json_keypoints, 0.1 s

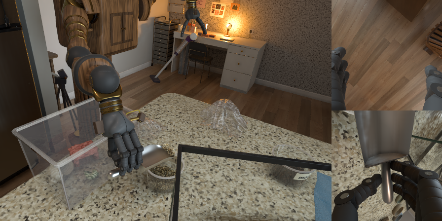R 743 -677 159, 51 -26 -82, 83 -11 55, 12, tips 0 -16 144, 23 13 146, 0 14 146, -23 15 146. L 425 372 310, 25 -5 -97, -80 -57 -18, 126, tips 0 76 145, 23 -74 147, 0 -74 147, -23 -74 147. Camera 1026 -1007 585, -41 76 -50, 85 52 8
{"right": {"points": [682.1, -645.8, 257.2, 730.0, -675.3, 150.0, 756.2, -678.9, 167.4], "thumb": [0.0, -15.6, 144.1], "index": [23.0, 13.4, 145.9], "middle": [0.0, 13.7, 145.9], "ring": [-23.0, 15.1, 146.2]}, "left": {"points": [394.9, 378.5, 426.2, 366.9, 330.9, 297.0, 484.0, 414.1, 323.6], "thumb": [0.0, 75.8, 144.9], "index": [23.0, -74.1, 146.5], "middle": [0.0, -74.1, 146.5], "ring": [-23.0, -74.1, 146.5]}}

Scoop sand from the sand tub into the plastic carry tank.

{"right": {"points": [682.5, -646.8, 257.5, 735.2, -676.8, 153.4, 751.9, -679.1, 164.5], "thumb": [0.0, 9.4, 133.1], "index": [23.0, -2.8, 138.5], "middle": [0.0, -2.6, 138.4], "ring": [-23.0, -3.3, 137.8]}, "left": {"points": [395.7, 378.2, 426.1, 367.5, 330.6, 297.0, 484.8, 413.7, 323.4]}}
